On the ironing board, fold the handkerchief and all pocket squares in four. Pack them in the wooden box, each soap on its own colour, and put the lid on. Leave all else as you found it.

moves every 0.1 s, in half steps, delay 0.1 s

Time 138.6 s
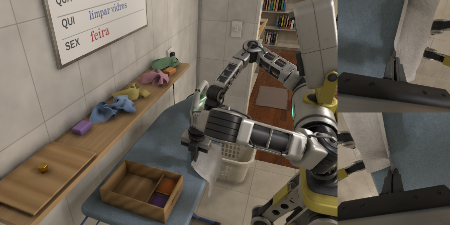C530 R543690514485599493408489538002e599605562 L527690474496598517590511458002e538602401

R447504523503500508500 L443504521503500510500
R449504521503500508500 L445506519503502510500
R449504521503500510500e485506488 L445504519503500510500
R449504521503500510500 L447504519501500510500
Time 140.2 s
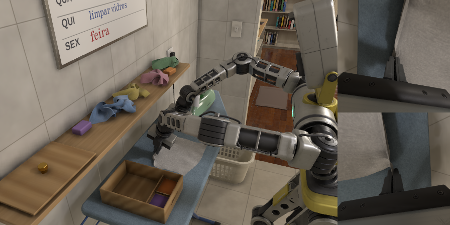C530 R505692530464593502413466537002e587615553 L488692490475593525585534460002e536617417

L498500498500500500500
hold
hold
hold
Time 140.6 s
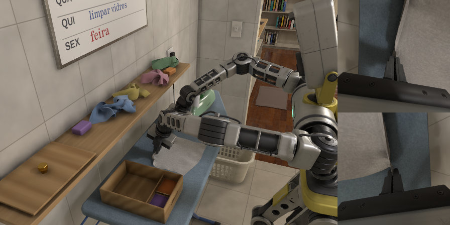C530 R504692530464593501413466536002e587615553 L488692490474593526585534460002e536617417

R502492500 L500496498500500502500
R502484498502502502500 L503492496
R506472497501502504500 L505486495499500504500
R509466495503502504500 L505482493499502506500
R513464494503504506500 L507480493499502508500
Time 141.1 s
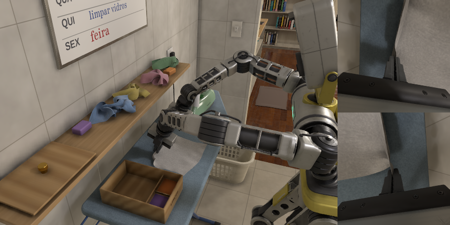C530 R505689529462593503414464537002e588613554 L488690490473593526584536460002e536615416

R517466492503504506500e514464504 L509480493499502508500
R519470492503502506500e516466504 L511482491499502508500
R519472490503502506500e516470504 L511484489499500506500
R524476487501504506500 L514486488499500508500
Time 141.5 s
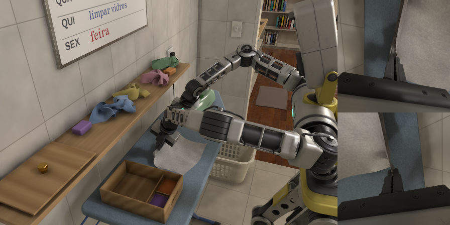C530 R508682527458591506417459538002e591606555 L491686489468591527581541458002e537610413

R528476486503504506500 L518488486501502508500
R532480484503502506500 L522488485501502508500e501486476
R535482482503502506500e519486513 L522490485499500508500e503488476
R537486483503502506500e518498516 L520492485499500508500e503488480
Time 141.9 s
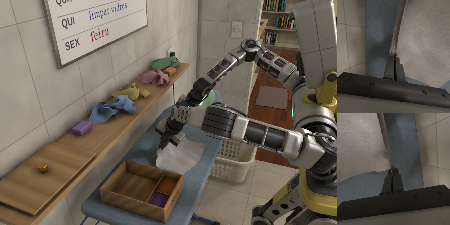C530 R514677524454588509420454538002e594600556 L495683486464589528578546458002e538605409

R536490485503504506500 L520494485501500508500e503490480
R534494484503504506500 L520498485501500508500e501494480
R535500482503502506500 L520504485499500508500e499502480
R537506483503502506500 L522506485499500508500e497510477
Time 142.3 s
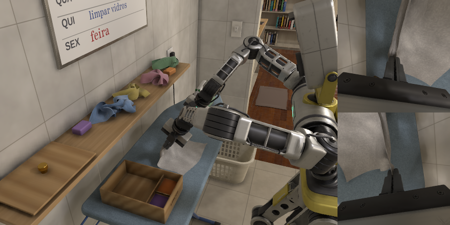C530 R521675520450586512423449539002e597599558 L500681484459586529575551458002e538603404

R537510483503504506500 L522508485501500508500e495518473
R535512482503504506500 L520510485501500508500e493526473
R535516482503502506500 L518512484501500508500e493530475
R532520484503502506500 L518514484499500508500e493534477
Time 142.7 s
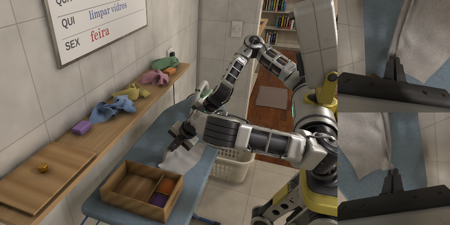C530 R528676515445582515427444539002e598598557 L505682481454583531572555458002e537606399

R530520486503502506500 L516514486499500508500e493540477
R526522485503502504500 L514516488501500506500e495544479
R524526487503504504500 L512518487501500506500e495550473
R524530489503504504500 L510520487501500506500e497556479
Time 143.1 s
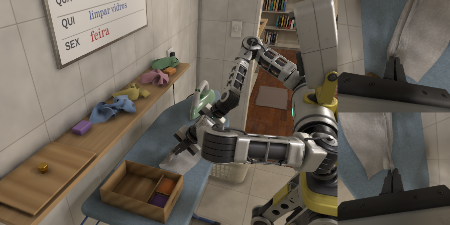C530 R534681512442579518430440539002e595599556 L509685479450580532568559458002e536614394

R522534489503502504500 L509520489501500506500e498550482
R519536490 L508522489499500506500e500544486
R517536492502502502500 L507522491499500506500e500538488
R513530496502502502500e487516494 L503520492501500504500e501532490
